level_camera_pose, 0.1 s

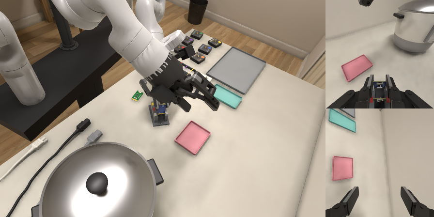R 121 361 306, 75 64 -18, 50 -72 -48, 85. L 45 506 441, 18 57 -80, -98 1 -22, 27. Camera 603, 7 78 63, 100 -10 0
R530590327575564482550428452085 L511627360518557420402501478027

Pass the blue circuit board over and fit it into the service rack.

L511627360518557420402501478000
